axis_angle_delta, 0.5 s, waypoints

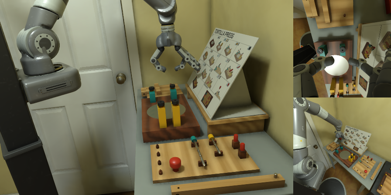R 561 -140 183, 0 0 -100, 76 -65 0, 38, tips 0 -34 158, 30 125 157, 0 27 160, -30 119 162. Base. Camera -100 -926 461, 51 78 -36, 81 -58 -11

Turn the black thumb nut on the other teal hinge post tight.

position: 0.1 0.1 -0.7; rotation: 0.00 0.01 1.00 43.4; gripper: 3.2; thumb: 0.0 0.3 0.0; index: 0.0 -0.1 0.0; middle: 0.0 -0.1 0.0; ring: 0.0 0.7 -0.6
base: 0.0 0.0 0.0
